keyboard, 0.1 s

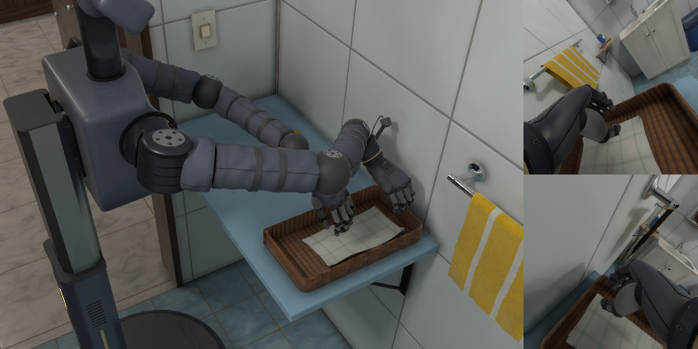R 361 1045 1128, 22 98 1, 68 -15 -72, 26, tips 15 26 125, 21 68 125, 4 67 125, -12 68 122, -28 70 109. L 178 1045 1025, 21 96 -19, -63 29 73, 26, tips 15 -26 124, 21 -68 125, 4 -68 125, -12 -67 121, -28 -70 109. Base. Camera 1152, 0 65 76, 100 0 0

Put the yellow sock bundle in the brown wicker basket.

R> a3 r2 s4 L> a2 r1 w8 q2 z2 thumb 0 4 0 index 0 -4 0 middle 0 -4 0 ring 0 -4 0 little 0 -4 0
